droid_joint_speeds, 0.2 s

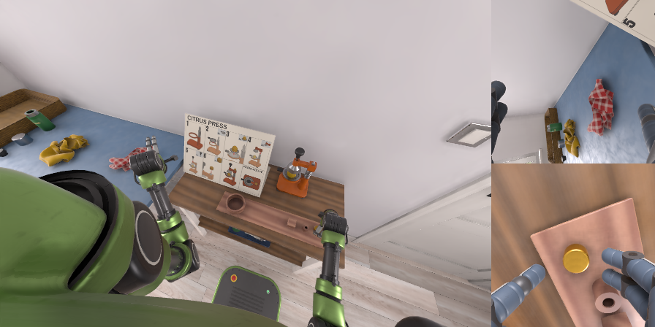R joints 3 -9 104 -11 -56 -163, 471 -260 45, 1 0 -100, -95 30 -1, 56, tips 0 -37 145, 12 36 146, -12 36 147. L joints 42 2 131 0 -102 0, 461 566 340, 70 63 -34, -26 -23 -94, 126, tips 0 75 145, 12 -74 147, -12 -74 147. Torso joints 789. Base. Camera 104 24 911, 59 19 -79, 31 -95 0

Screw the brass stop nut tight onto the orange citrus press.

[-0.01, 0.01, -0.20, -0.01, 0.15, -0.01, 0.63, 0.000, 0.030, 0.000, 0.000, -0.026, 0.000, 0.000, -0.026, 0.000, 0.00, 0.00, 0.00, 0.00, 0.00, 0.00, 0.00, 0.000, 0.000, 0.000, 0.000, 0.000, 0.000, 0.000, 0.000, 0.000, 0.000, 0.000, 0.000, 0.00]
